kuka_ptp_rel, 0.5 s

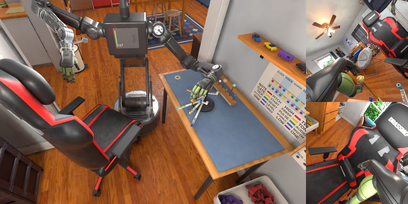R joints 0 120 8 136 84 -50 61, 381 -289 988, 0 0 -100, 100 0 0, 96, tips 15 -12 123, 21 106 124, 4 106 125, -13 107 122, -28 104 102. L joints 18 42 21 80 100 -77 -66, 513 410 891, 47 -41 -78, -52 58 -62, 32, tips 15 -24 125, 24 -71 125, 6 -71 125, -10 -40 66, -21 -39 59. Torso joints 338. Base. Camera 1181 142 1604, -67 2 -74, 4 100 -1

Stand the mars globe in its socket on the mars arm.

R: PTP_REL {A1 -0.07, A2 0.01, A3 0.03, A4 -0.04, A5 0.00, A6 0.02, A7 -0.02}
L: PTP_REL {A1 -18.31, A2 3.19, A3 19.12, A4 17.63, A5 -2.02, A6 1.27, A7 14.87}
L: GRIP(22.2)
L: SET_thumb({thumb_x 0.1, thumb_y -5.8, thumb_z -1.3})
L: SET_index({index_x 0.0, index_y 2.8, index_z -0.2})
L: SET_middle({middle_x 0.0, middle_y 3.6, middle_z -1.2})
L: SET_ring({ring_x 0.0, ring_y 0.0, ring_z -1.1})
L: SET_little({little_x 0.8, little_y 0.0, little_z -1.2})
